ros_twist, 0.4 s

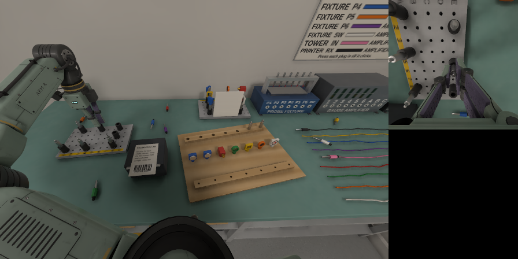R 757 259 69, 0 0 -100, 99 -13 0, 9. Base. Camera 235 -20 452, 69 -18 -70, -25 -97 0

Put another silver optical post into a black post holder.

twist: {linear: {x: 0.000, y: 0.000, z: 0.001}, angular: {x: 0.00, y: -0.01, z: 0.00}}
gripper: {position: 0.028}
cmd_vel: {linear: {x: 0.000, y: 0.000}, angular: {z: 0.000}}
